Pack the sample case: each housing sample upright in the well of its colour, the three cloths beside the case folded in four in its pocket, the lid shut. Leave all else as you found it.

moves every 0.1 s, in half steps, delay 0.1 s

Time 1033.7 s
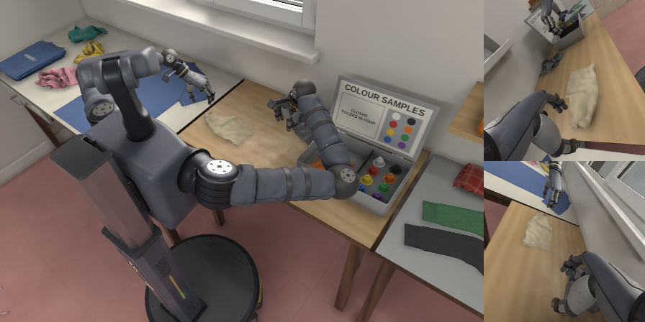C548 R517712480497600494468505595053t515513624i524581625m507581625r490540566l479539560e550685388 L436726542500600500403500525060t515490624i524416625m506416626r490459566l479461560e343667519

R442514513497522503500t500499500
R442516513497522503500
R444518512497520500500t500498500i500501500m500501500
R444518512499520501500
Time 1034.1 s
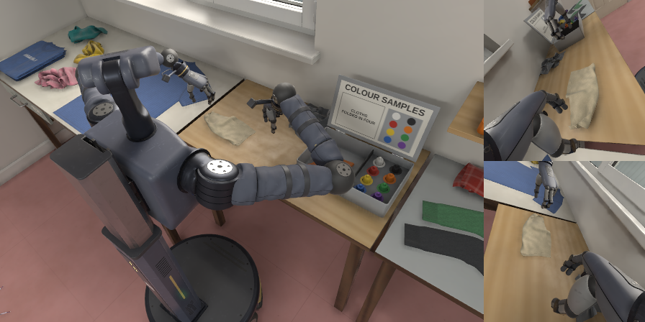C548 R507715482494600493481506598054t515512624i524582625m507582626r490540566l479539560e549687392 L436726542500600500403500525060t515490624i524416625m506416626r490459566l479461560e343667519

R445518513499522501500i500502500m500501500
R446520515499522501500i500501500
R448520516499522501500t500499500i500501500m500501500
R449522515499520501500i500501500
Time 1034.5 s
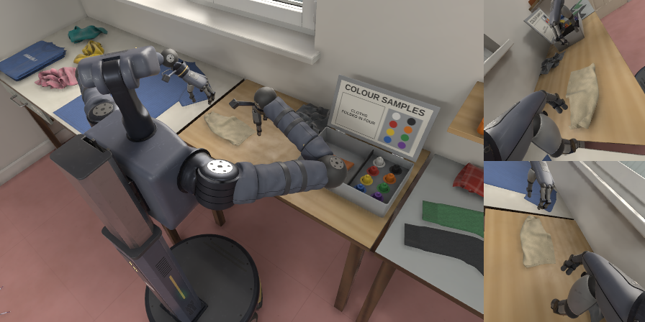C548 R495720485493599493497507600057t515511624i524583625m507583626r490540566l479539560e546690401 L436726542500600500403500525060t515490624i524416625m506416626r490459566l479461560e343667519

R453524516499520501500t500499500m500502500
R458524517499520501500t500499500
R459524519497520500500
R462528522499516501500
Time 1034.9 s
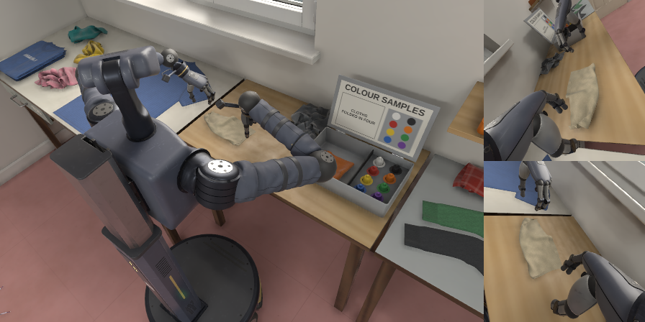C548 R484725490490599492513509599059t515510624i524584625m507584626r490540566l479539560e540695412 L437726542500600500403500525060t515490624i524416625m506416626r490459566l479461560e343667519

R465534522499512501500e475516531
R468540521499510501500e475518529
R469542520499510501500e473522524
R472542520499508501500e475524520
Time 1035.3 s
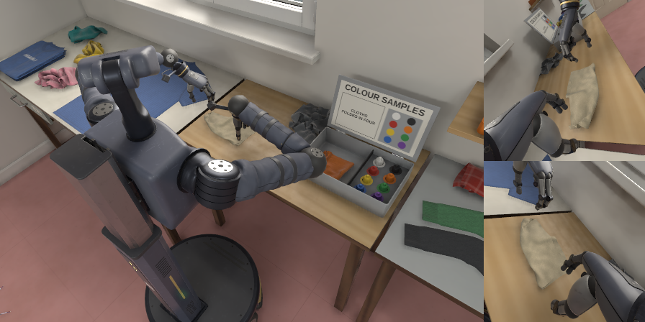C548 R478732494489599492520510597060t515510624i524584625m507585626r490540566l479539560e535698417 L436726542500600500403500525060t515490624i524416625m506416626r490459566l479461560e343667519

R478538517500508500500
R485528513501506501500
R490518507
R496516504
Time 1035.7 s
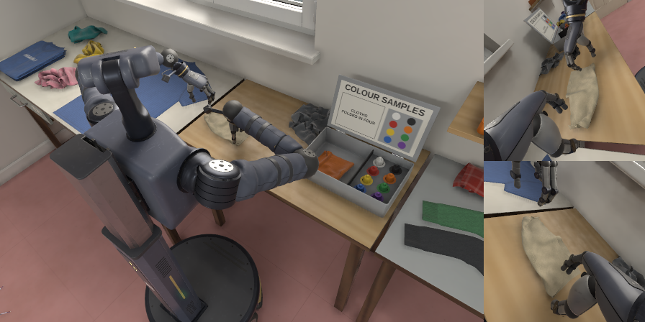C548 R473739497487599492525511596060t515510624i524584625m507585626r490540566l479539560e531703420 L436726542500600500403500525060t515490624i524416625m506416626r490459566l479461560e343667519

R499520501500500500500
R500514500
R500506500
hold
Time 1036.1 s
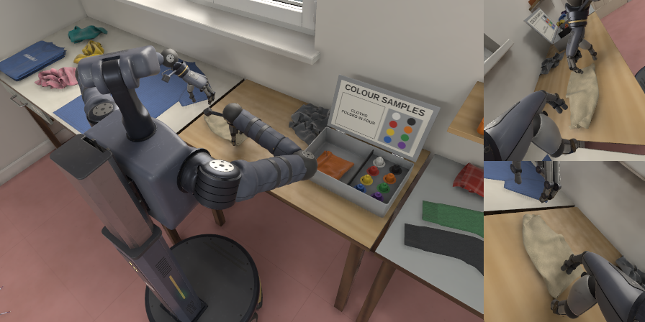C548 R473742497487599492525511596060t515510624i524584625m507585626r490540566l479539560e530705420 L436726542500600500403500525060t515490624i524416625m506416626r490459566l479461560e343667519

hold
R500506500
R500514500
R500516500
R501512499
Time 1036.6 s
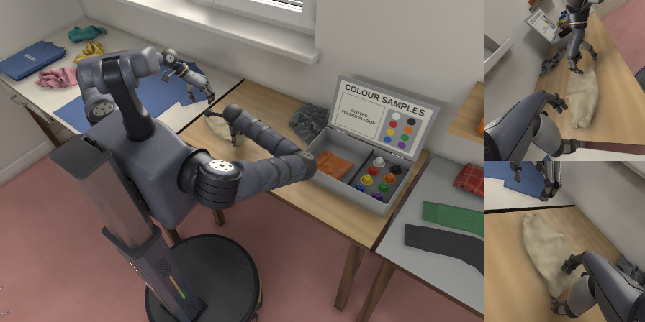C548 R473744498487599492525511596060t515510624i524584625m507585626r490540566l479539560e529705420 L436726542500600500403500525060t515490624i524416625m506416626r490459566l479461560e343667519

R503506497
R504502493
R510502487m499500500
R514502483
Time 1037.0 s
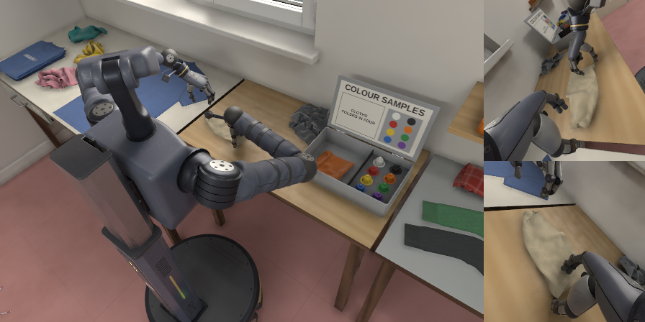C548 R473745497487599493525510596060t515510624i524584625m507585625r490540566l479539560e529706419 L436726542500600500403500525060t515490624i524416625m506416626r490459566l479461560e343667519

R518500479
R521500476
R521502476 L503498497
R520500477 L504496496
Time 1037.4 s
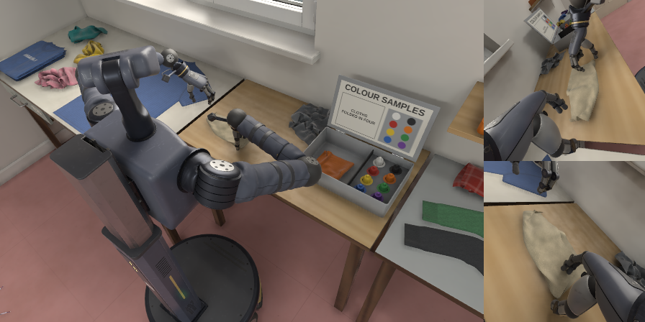C548 R477745493488599493525510596060t515510624i524584625m506585625r490540566l479539560e533706414 L436726542500600500403500525060t515490624i524416625m506416626r490459566l479461560e343667519

R521500476 L508494494500498500500
R521500476e520490474 L513492490
R521500476 L517490486
R521500476 L518490487e509490506
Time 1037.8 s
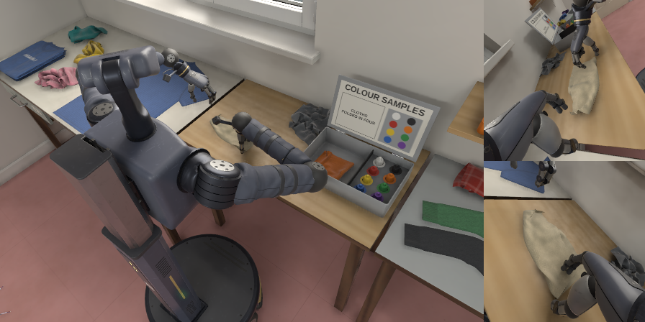C548 R482745487488599493525510596060t515510624i524584625m506585625r490540566l479539560e537705407 L439725540500600500403500524060t515490624i524416625m506416626r490459566l479461560e344667520

R521502476 L518490487500498500500
R521502476 L518490484
R521500476m500499500 L518492484
R521500476 L520492486500498500500
